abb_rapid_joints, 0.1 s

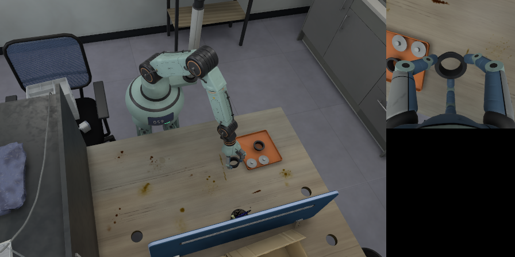R joints -33 40 112 -4 6 139, 441 301 868, 24 20 -95, -19 -95 -25, 58, tips 0 -37 146, 32 18 146, -33 19 146. Torso joints 315. Base. Camera 1092 -195 2262, -53 21 -82, 28 96 6
MoveAbsJ [-32.8,40.1,111.9,-4.0,6.0,139.2], vmax, fine, tool0;
g_MoveTo 58.3;
Set_thumb [0.0,-36.5,146.3];
Set_index [32.2,18.3,146.3];
Set_middle [-32.8,19.2,146.1];
Set_torso [315.3];
Set_base [0.0,0.0,0.0];

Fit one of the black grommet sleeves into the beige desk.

MoveAbsJ [-26.9,39.4,116.7,-0.6,-5.5,135.4], vmax, fine, tool0;
g_MoveTo 43.8;
Set_thumb [0.0,-23.4,142.7];
Set_index [16.1,9.4,141.3];
Set_middle [-16.2,9.8,140.7];
